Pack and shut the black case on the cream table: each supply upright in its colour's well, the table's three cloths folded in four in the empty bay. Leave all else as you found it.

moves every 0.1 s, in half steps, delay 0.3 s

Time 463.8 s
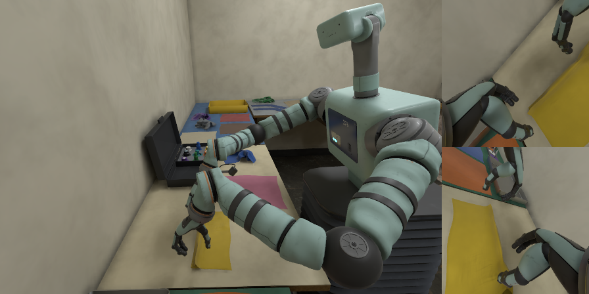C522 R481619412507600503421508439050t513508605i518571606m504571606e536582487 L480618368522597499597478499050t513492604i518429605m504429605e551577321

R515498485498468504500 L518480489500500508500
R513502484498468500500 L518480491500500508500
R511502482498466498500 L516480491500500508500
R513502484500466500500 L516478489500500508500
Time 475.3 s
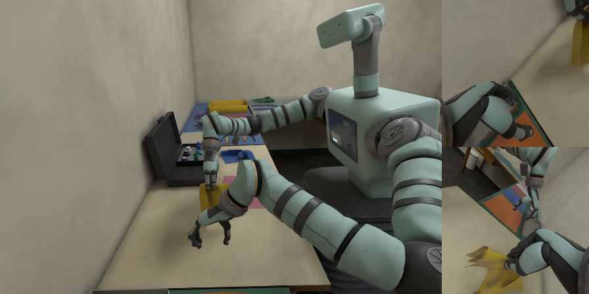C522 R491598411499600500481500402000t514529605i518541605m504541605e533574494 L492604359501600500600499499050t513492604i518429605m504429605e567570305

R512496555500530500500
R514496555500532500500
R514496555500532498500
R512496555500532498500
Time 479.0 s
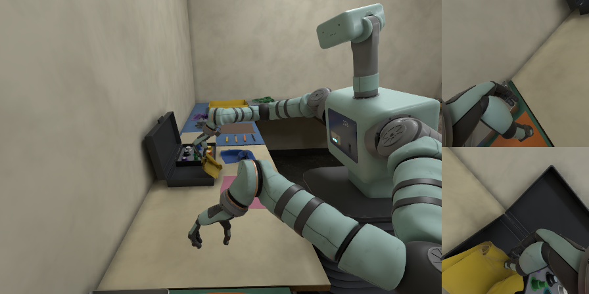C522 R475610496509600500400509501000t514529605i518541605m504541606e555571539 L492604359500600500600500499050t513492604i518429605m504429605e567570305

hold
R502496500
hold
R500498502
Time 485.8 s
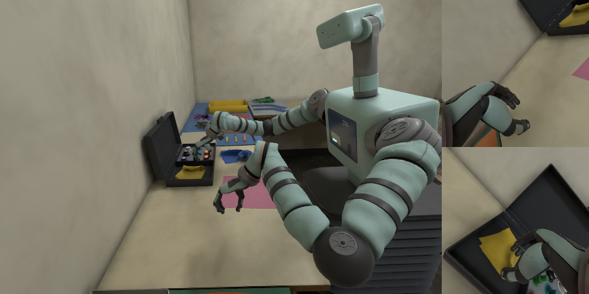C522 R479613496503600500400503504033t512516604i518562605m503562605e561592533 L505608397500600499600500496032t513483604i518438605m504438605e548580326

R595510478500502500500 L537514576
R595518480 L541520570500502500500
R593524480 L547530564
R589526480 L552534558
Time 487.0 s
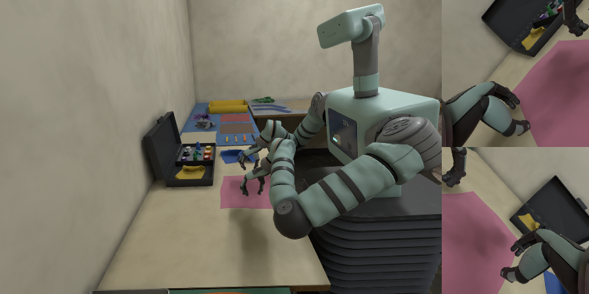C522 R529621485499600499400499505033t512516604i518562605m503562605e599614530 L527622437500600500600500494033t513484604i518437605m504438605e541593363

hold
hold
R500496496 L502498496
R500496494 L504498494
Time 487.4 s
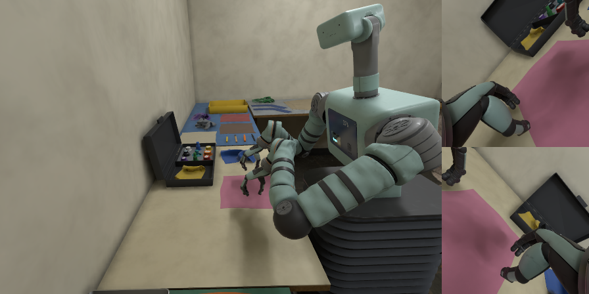C522 R531622486500600500400500507033t512516604i518562605m503562605e601618526 L527622437500600500600500494033t513484604i518437605m504438605e541593363

hold
hold
R500498500
R500504500 L502502500
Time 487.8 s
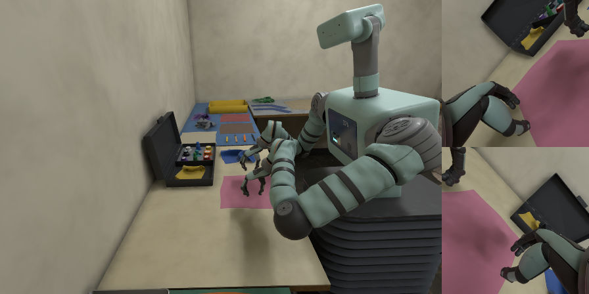C522 R530622485500600500400500507033t512516604i518562605m503562605e601618526 L527623437500600500600500494033t513484604i518437605m504438605e541593363

R502510498 L502510500
R504524498 L502522498
R504534500 L502532498
R502534500 L502534500
R502528500 L502528500
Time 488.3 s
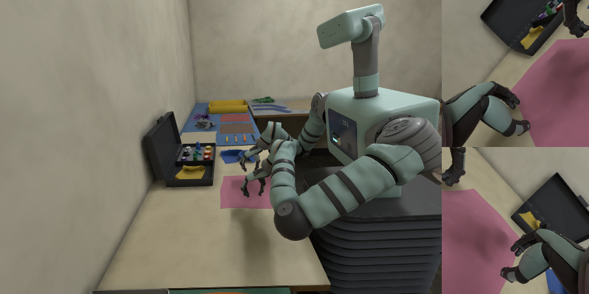C522 R530624485500600500400500507033t512516604i518562605m503562605e602618526 L527624437500600500600500494033t513484604i518437605m504438605e541594362

R502520498 L500518498
R502512498 L500510498
L502504498
hold
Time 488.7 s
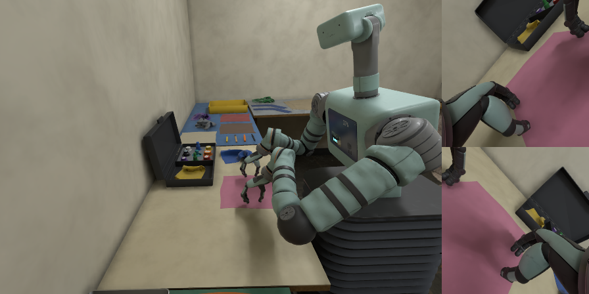C522 R530631486500600500400500507033t512516604i518562605m503562605e607617527 L527631437500600500600500494033t513484604i518437605m504438605e543596362

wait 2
R502498498 L502498500
R502500498 L502500500
L502502498
R502500498 L502504498
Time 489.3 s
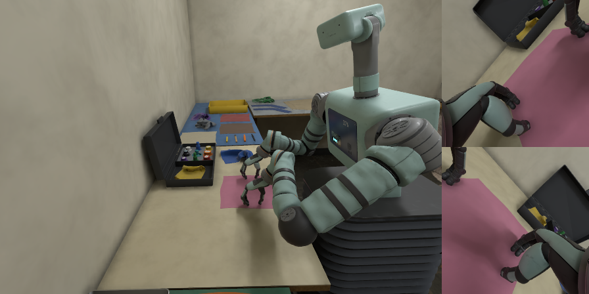C522 R531633486500600500400500507033t512516604i518562605m503562605e608617528 L527633437500600500600500494033t513484604i518437605m504438605e544597361

hold
hold
R500502500
L502502498
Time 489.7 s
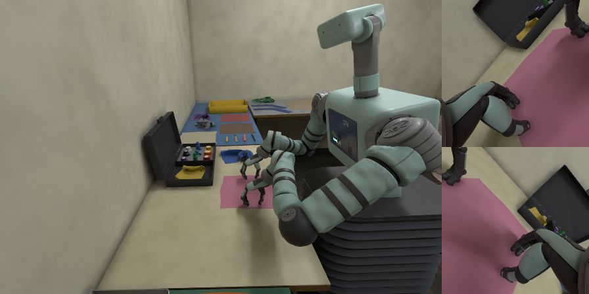C522 R531634486500600500400500507033t512516604i518562605m503563605e608617528 L527634437499600500600501494033t513484604i518437605m504438605e544597361

Lm500500501
hold
Rm500501500 Lt500501501
R500500498
hold
Rt501500500 Lm499499500
Rt501503500i500498500m500498500 Lt500497500i500502500m500503500
Rt500505500i500496500m500496500 Lt500494500i500504500m500505500
Ri500496500 L502502498i500504500m500505500
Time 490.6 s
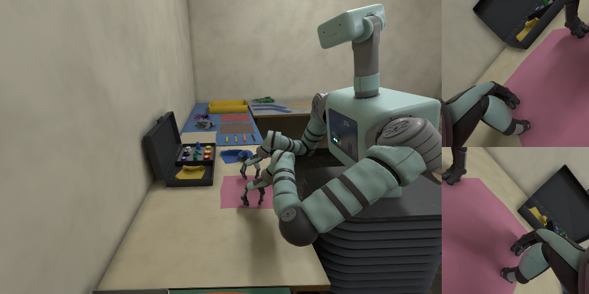C522 R531634486500600500400500507034t512516604i518562605m504563605e608617528 L527633437500600500600500494033t513483605i518437605m503438605e544597361

Rt500505500i500496500m500496500 Lt500494500i500505500m500505500
Rt500504500i500496500m500496500 Lt500494499i500504500m500505500
Rt500504500i500496500m500496500 Lt500494499i500504500m500505500
R502502500t500504500i500495500m500496500 Lt500495500i500505500m500505500
Rt500505500i500495500m500496500 Lt500496500m500505500
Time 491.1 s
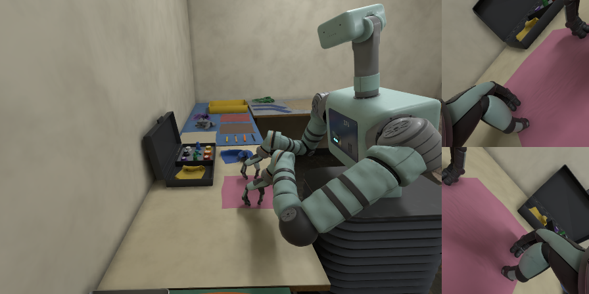C522 R531634485500600500400500507026t512520604i518558605m504559605e608617528 L528633437500600500600500494024t512479605i518442605m503443605e544597361

R500500500i500495500m500496500 Lt500496500i500505500m500505500
Rt500505500i500495500m500496500 Lt500495500i500505500m500505500
Rt500505500i500495500m500496500 Lt500495500i500505500m500505500
Rt500505500i500495500m500496500 Lt500495500i500505500m500505500
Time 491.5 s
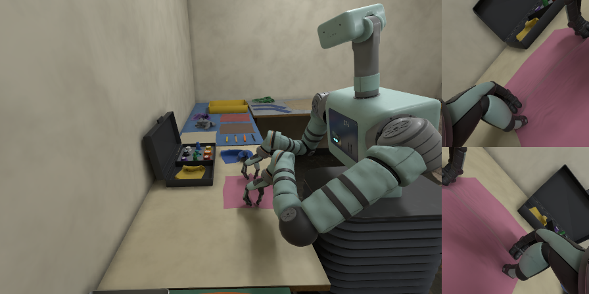C522 R531634485500600500400500507018t512523605i518553605m504554605e608617528 L527633437500600500600500494014t513475605i518447605m503449605e544597361

R502502498t500505500i500495500m500496500 Lt500494500i500505500m500505500
Rt500505500i500494500m500496500 L500504498t500494500i500506500m500506500
Rt500505500i500494499m500496500 Lt500493499i500506499m500506499
Rt500506499i500494498m500495500 L502504498t500497499i500507498m500506499
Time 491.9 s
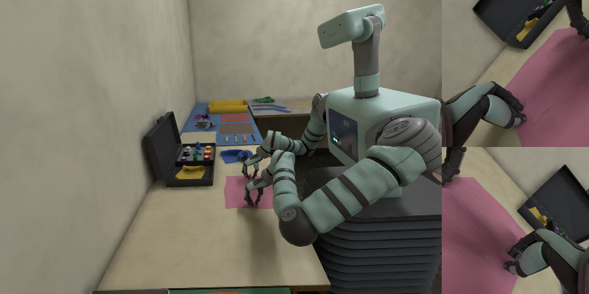C522 R530634486500600500400500507008t513528605i518548605m504549605e608617528 L527633437500600500600500494005t512471605i518452605m504454605e544597361

R500502500t500503499i500498499m500495500 L502504498t501487496i499507498m500504498
Rt500502499m500495500 Lt503471487i498516492m501509494
Rt500503499m500498500 Lt506459476i497525485m502513491
Rt502519493i498489495m500496497 L502502498t507456471i497527483m502515490
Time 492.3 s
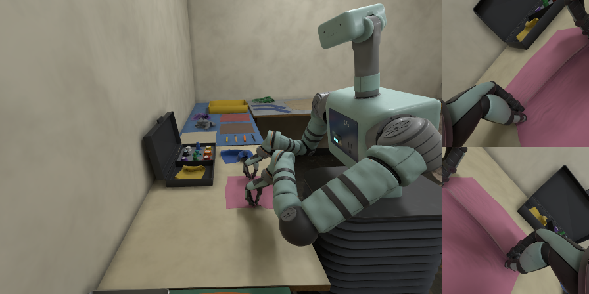C522 R531633485500600500400500507000t513531605i518543606m504544605e608617528 L527633437499600500600501494000t513470606i518457606m503458606e544597361

Rt504533483i497480489m501492494
Rt507541473i497473483m501488491
Rt507539474
L502504498
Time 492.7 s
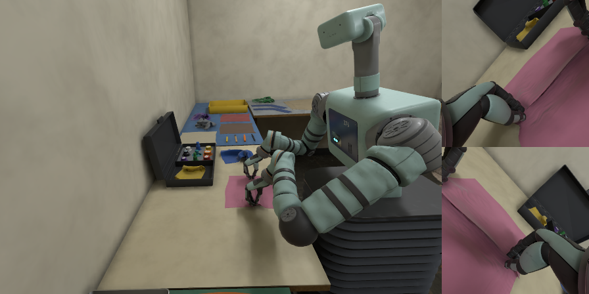C522 R531634485500600500400500507000t512531605i518543605m503541605e608617528 L527633437500600500600500494000t513468605i518458605m503459606e544597361

hold
hold
hold
hold
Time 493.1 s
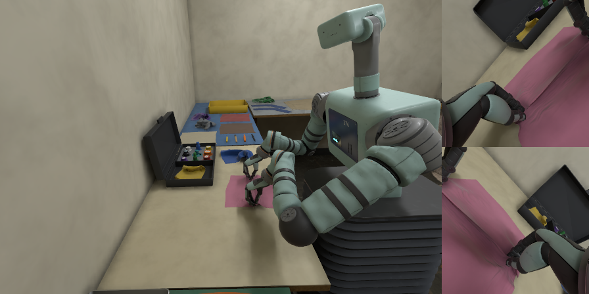C522 R531634485500600500400500507000t512534604i518543605m504542605e608617528 L527633437499600500600501494000t513468605i518458605m503459606e544597361

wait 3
R500494500 L500496498
R498484498 L500488496
R496468498 L498472496
R496454496 L496456494t506458472
R496454496 L496454494
R496460498 L498460494
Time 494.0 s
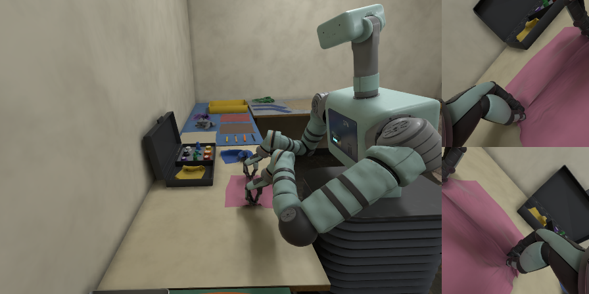C522 R530633485500600499400500507000t512535604i518543605m504542605e607617527 L527633437500600500600500494000t513468605i518457606m503459605e544597361

R496470498 L498472496
R498480498 L500484496
L500490498
R502494500
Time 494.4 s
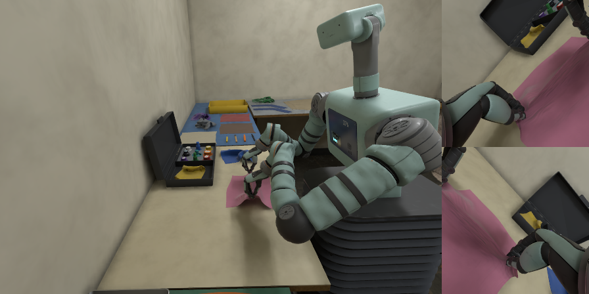C522 R529625485500600499400500507000t512535604i518543605m504542605e601618524 L526625436500600500600500494000t514467605i518457606m503461605e542595362

L502498498
hold
hold
hold
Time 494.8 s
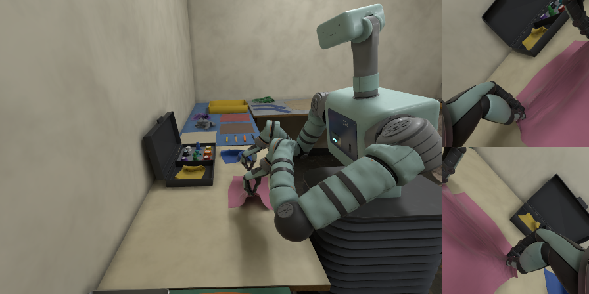C522 R528622484500600500400500507000t512535604i518543605m504542605e599619523 L526622436500600500600500494000t514467605i518457606m503461605e541594362

R496492500 L498492496
R490482498 L492482496
R480468497500498500500 L480470495500498500500
R472456497 L472458495
R466452495502498500500 L468454493500498500500
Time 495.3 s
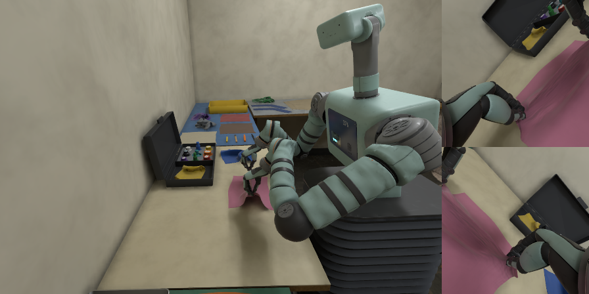C522 R528621484500600499400500507000t512535604i518543605m504542605e598619523 L525621436500600500600500494000t514467605i518457606m503461605e541594362

R466452493502498500500 L468452491
R469452483500498500500e430470501 L471454483500498500500
R471456473500496500500e427452521 L473456473
R471462463e427440531 L477462463500496500500
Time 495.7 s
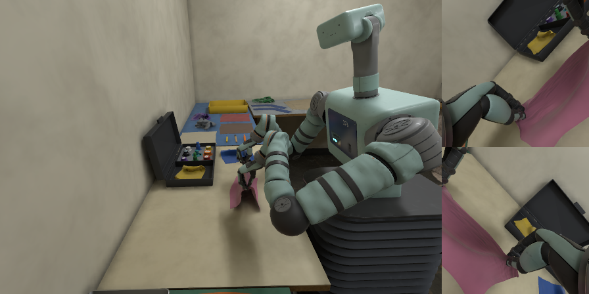C522 R522613484500600500400500505000t512535604i518543605m504542605e587618520 L520614435500600500600500495000t514467605i518457606m503461605e538589362

R474466457500498500500e429436527 L482468455
R478470453500496500500e433434519 L482470451500496500500
R480474451e438438509 L486474449
R484480447e446458488 L488482447
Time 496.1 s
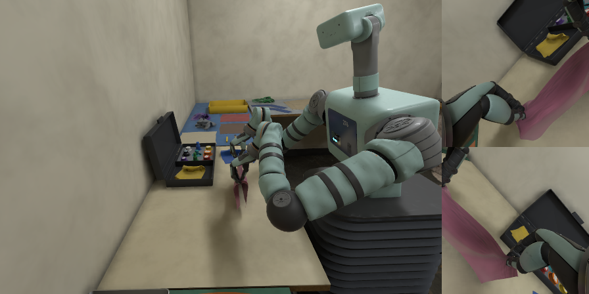C522 R515605478500600500400500503000t512535604i518543605m504542605e571608524 L513605430500600500600500497000t514467605i518457606m503461604e536583358

R490488444e453468478 L492490446
R494494448e461470480 L496494448
R498496456e471482479 L498498456
R499496468e481494479 L499498470
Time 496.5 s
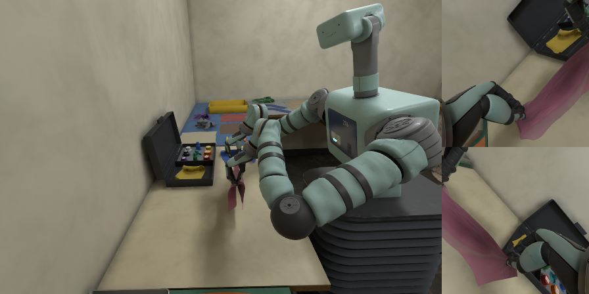C522 R510600468500600500400500502000t512535604i518543605m504542605e558596525 L510600420500600501600500499000t514467605i518457606m503461604e537580348

R501496480 L501498482
R502498492 L500498492498498500500
R502498498
hold
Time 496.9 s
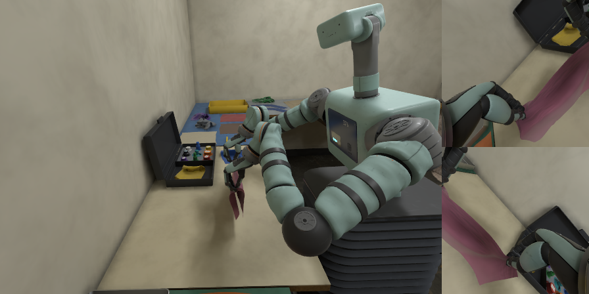C522 R509600458500600500400500502000t512535604i518543605m504542605e551591521 L508600410500600501600500498000t514467605i518457606m503461604e540581340

hold
hold
hold
hold
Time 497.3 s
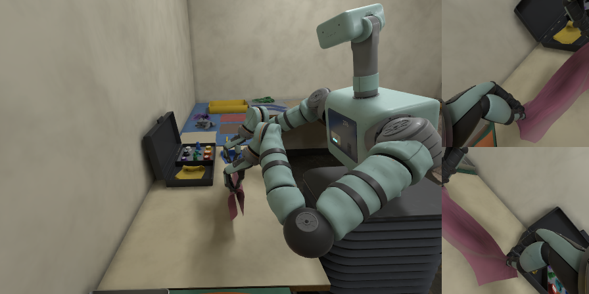C522 R509600457500600500400500501000t512535604i518543605m504542605e550591520 L508600409500600500600500499000t514467605i518457606m503462604e540581339

hold
hold
hold
R498500500 L498500498
